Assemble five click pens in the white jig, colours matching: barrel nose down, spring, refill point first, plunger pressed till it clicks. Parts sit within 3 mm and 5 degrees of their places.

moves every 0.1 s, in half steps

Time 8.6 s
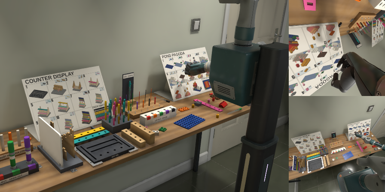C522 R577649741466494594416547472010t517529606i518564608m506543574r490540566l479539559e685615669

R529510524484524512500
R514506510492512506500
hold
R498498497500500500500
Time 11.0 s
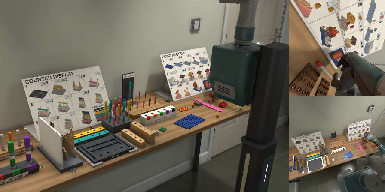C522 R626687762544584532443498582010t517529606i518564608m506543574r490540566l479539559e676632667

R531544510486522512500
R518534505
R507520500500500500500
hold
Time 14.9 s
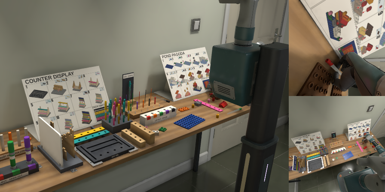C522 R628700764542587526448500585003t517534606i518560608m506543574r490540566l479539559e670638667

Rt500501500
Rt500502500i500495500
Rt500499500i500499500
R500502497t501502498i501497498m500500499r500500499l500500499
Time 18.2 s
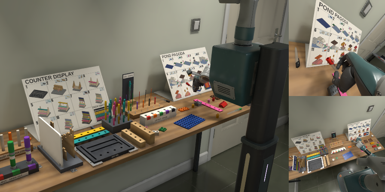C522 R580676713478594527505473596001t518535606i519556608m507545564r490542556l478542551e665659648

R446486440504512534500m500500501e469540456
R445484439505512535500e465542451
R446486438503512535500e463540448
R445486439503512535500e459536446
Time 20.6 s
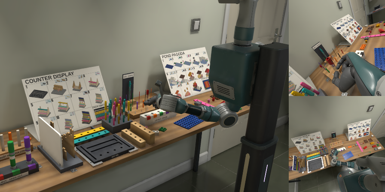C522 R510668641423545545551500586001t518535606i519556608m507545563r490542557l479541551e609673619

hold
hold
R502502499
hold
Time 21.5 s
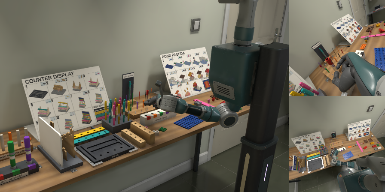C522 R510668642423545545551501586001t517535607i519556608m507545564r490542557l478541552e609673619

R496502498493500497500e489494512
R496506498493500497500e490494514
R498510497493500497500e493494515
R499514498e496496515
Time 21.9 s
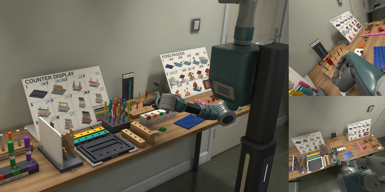C522 R509670641424549542551504586001t517535607i519556608m507545564r490542557l478541552e607672622

R499518498e499496516
R502522499e502498516
R502522499e502498513
R500524497e505500507
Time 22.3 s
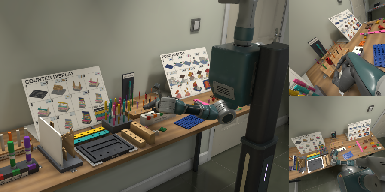C522 R509675642424549543551504586001t517535607i519556608m507545564r490542557l478541552e607671625

R500528497
R500530497
R500526497e510506486
R500514497e508504487
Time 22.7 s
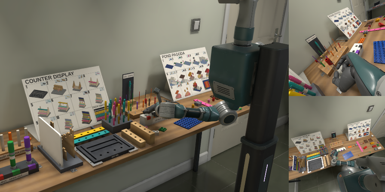C522 R509681641424549543551504586001t517535607i519556608m507545564r490542557l478541552e609672624

R500504497
hold
hold
hold
hold
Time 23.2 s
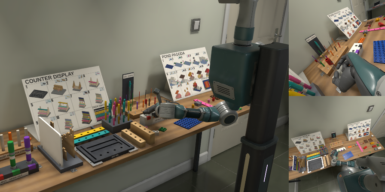C522 R509681641424549542551504586001t517535607i519556608m507545564r490542557l478541552e609672623

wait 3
Rt500502499i500498499
Rt500499500i500499500
Ri500501500
Rt500498500i500502500
Rt500497500i500503499
Rt500497500i500503500
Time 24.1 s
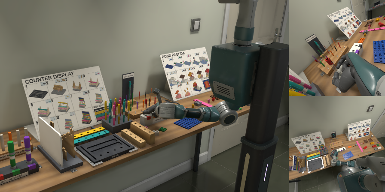C522 R509681641424549542551504586005t517532607i519558608m507545564r490542557l478541552e609672623

Rt500492501i499509500m500499504r500499502l500500502
Rt500494500m500500506r500497504l501497503
Rt500497500i499506500m500500506r500499506l501498504
Rm500499505l500500502
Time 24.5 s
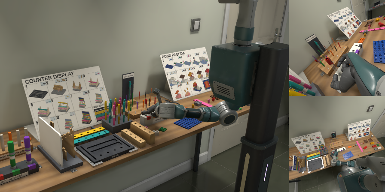C522 R509681641424549542551504586015t517525607i518567608m507544570r490540561l479539555e609672623

R507496493m500499504r500500502l500500502
R520492486r500500502l500500502
R533490484t500501499i500498499r500499503l501499503
R542490487t500504498i500496498m500500499r500500501l501500501
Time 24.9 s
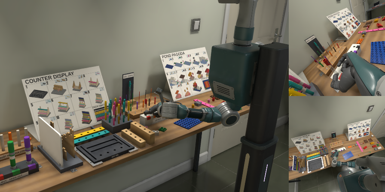C522 R513680639424549542551504586015t517526607i517568608m507543574r490540565l479539558e612673623

R546488499501492492500t500501500i500499500m500500501r500500501l500500501
R543484516503476476500t500504499i500497499m500500499r499500500e546498551
R534480530505466465500t501506498i501494498m500500497r500500497l500500498e542486573
R524478537506462459500t500499500i500499500m500500501r500500501l500500501e531478576
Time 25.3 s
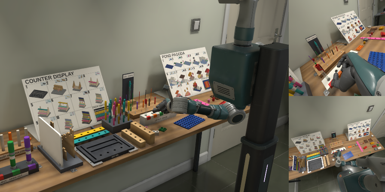C522 R522677642427560532537496593007t517531605i518563606m507543572r490540564l478539558e621672632

R517478537507460458500t500498501i500502501e520472574
R510478535509462457500e512468572
R507478534509462454500e500464569
R504478534509464454500e494460565
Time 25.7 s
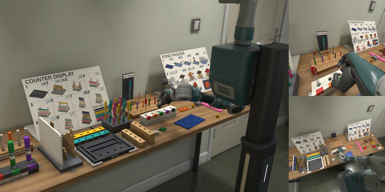C522 R525673650443580517505483598010t517529606i518565607m507543575r490540566l478539560e624666647

R503478535509464454500e487458561
R501478533508466453500e482454557
R501478533508466453500e476452553
R500478534507468451500e471450550
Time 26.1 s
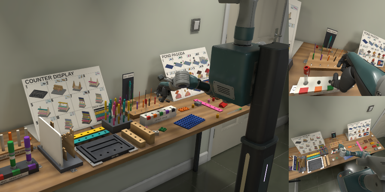C522 R527670657471595511472480594010t517529606i518565607m507543575r490540566l478539560e621656660

R498478536506468449500
R497478537504468451500
R497478537500470451500
R497476537498472452500
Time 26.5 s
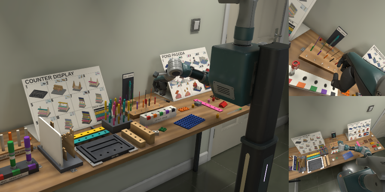C522 R528665666505599511446494584010t517529606i518565607m507543575r490540566l478539560e613645669

R494476536499478464500
R494480533499488481500
R497486524500496493500
R500494510
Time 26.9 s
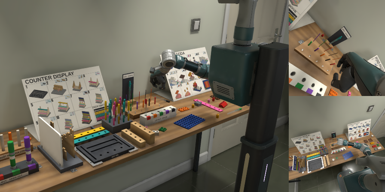C522 R528661674522597511437505577010t517529606i518565607m507543575r490540566l478539560e609638672

R500498500500500500500
hold
hold
R500496497
R500482497e502480503
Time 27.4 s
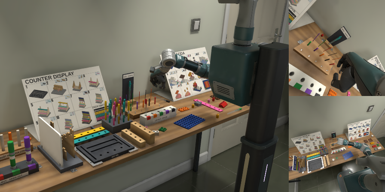C522 R528661674522597511437505577010t517529606i518565607m507543575r490540566l478539560e609638673

R500464497e501462504
R499452496e498454501
R499450496e498454501
R499452498e498456501
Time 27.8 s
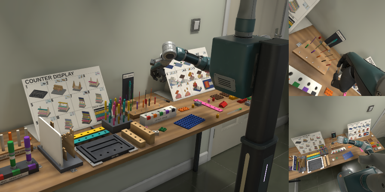C522 R528650674522597511437505577010t517529606i518565607m507543575r490540566l478539560e608629673

R500458497e500460500
R500464497e502462499
R500472497e503464498
hold
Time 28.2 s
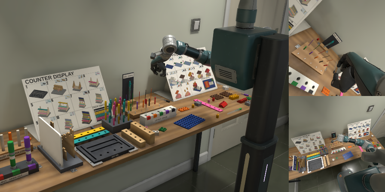C522 R528643674522597511437505577010t517529606i518565607m507543575r490540566l478539560e609620673

hold
hold
hold
hold
hold
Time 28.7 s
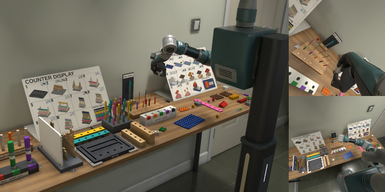C522 R528643674522597511437505577010t517529606i518565607m507543575r490540566l478539560e609620673

B500504500
B500510500
B500517500
B500523500
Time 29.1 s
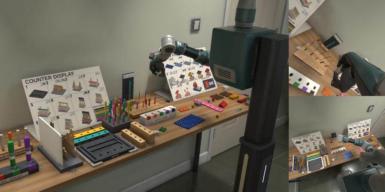C522 R525643672522597511437505577010t517529606i518565607m507543575r490540566l478539560e606620670

B500530500
B500536500
B500541500
B500546500
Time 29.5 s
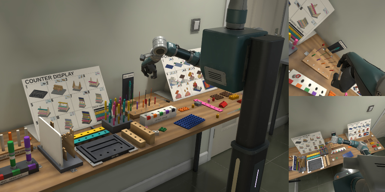C522 R513643662522597511437505577010t517529606i518565607m507543575r490540566l478539560e594620661

B500551499
B499555499
B499558500
B500562500
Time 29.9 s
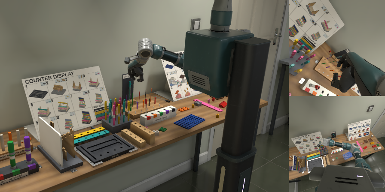C522 R495643647522597511437505577010t517529606i518565607m507543575r490540566l478539560e576620646

B500565500
B500566499
B500567500
B500569499
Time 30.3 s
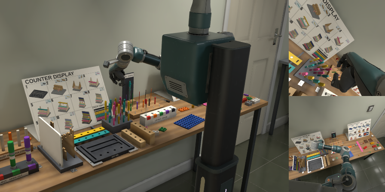C522 R473643629522597511437505577010t517529606i518565607m507543575r490540566l478539560e554620628

B500569499
B500568499
B500567500
B499566500
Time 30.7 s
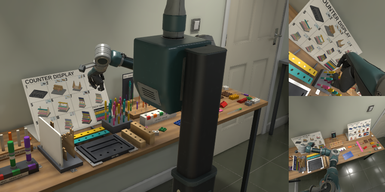C522 R450643610522597511437505578010t517529606i518565607m507543575r490540566l478539560e531620609

B499563500
B500560500
B500557500
B500553499
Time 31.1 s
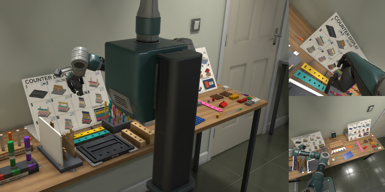C522 R429643593522597511437505578010t517529606i518565607m507543575r490540566l478539560e511620592

B500548499
B500543500
B500537500
B500531500
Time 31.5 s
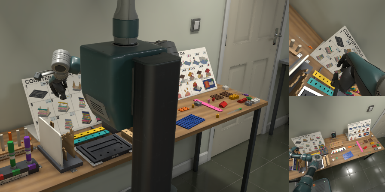C522 R414643581522597511437505578010t517529606i518565607m507543575r490540566l478539560e496620580

B500526500
B500520500
B500513500
B500506500
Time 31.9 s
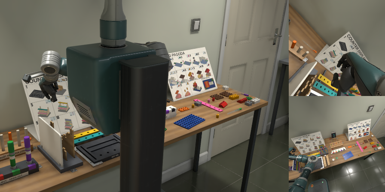C522 R407643575522597511437505578010t517529606i518565607m507543575r490540566l478539560e489620574

hold
B500501500
hold
B500503500
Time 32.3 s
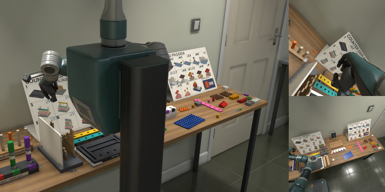C522 R407643575522597511437505578010t517529606i518565607m507543575r490540566l478539560e488620574

B500505500
B500506500
B500506500
B500506500
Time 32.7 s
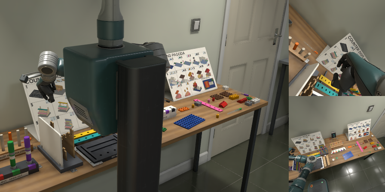C522 R405643574522597511437505578010t517529606i518565607m507543575r490540566l478539560e486620572

B500507500
B500508500
B500508500
B500509500
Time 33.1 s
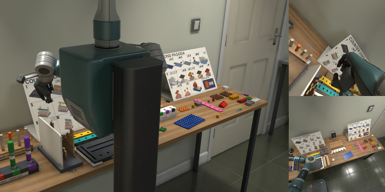C522 R403643572522597511437505578010t517529606i518565607m507543575r490540566l478539560e484620570

B500509500
B500510499
B500510500
B500511500
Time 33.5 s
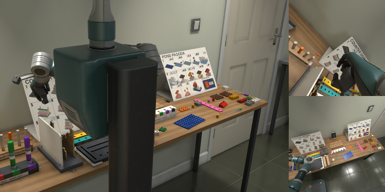C522 R400643569522597511437505578010t517529606i518565607m507543575r490540566l478539560e481620568

B500511500
B500511500
B500510500
B500510500
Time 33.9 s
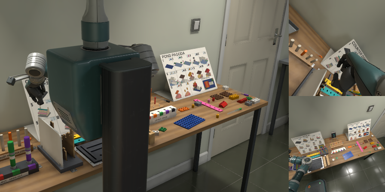C522 R396643566522597511437505578010t517529606i518565607m507543575r490540566l478539560e477620565

B500510500
B500511500
B500510500
B500510500
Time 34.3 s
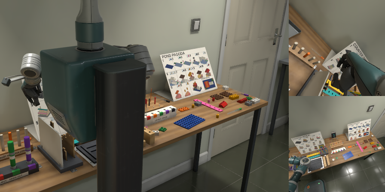C522 R392643563522597511437505578010t517529606i518565607m507543575r490540566l478539560e474620562

B500509500
B500509499
B500508500
B499507500
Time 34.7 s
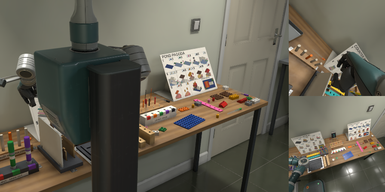C522 R389643561522597511437505578010t517529606i518565607m507543575r490540566l478539560e471620559

B499506500
B500506500
B500505500
R498500497 B500504500
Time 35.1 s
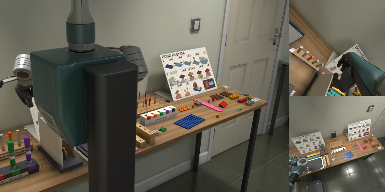C522 R388643559522597511437505578010t517529606i518565607m507543575r490540566l478539560e469620558

B500504500
hold
B500502500
hold
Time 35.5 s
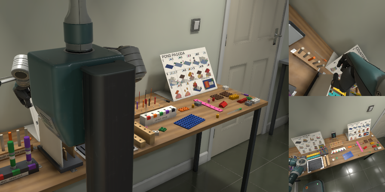C522 R386643558522597511437505578010t517529606i518565607m507543575r490540566l478539560e468620557

hold
hold
hold
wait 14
R485506503
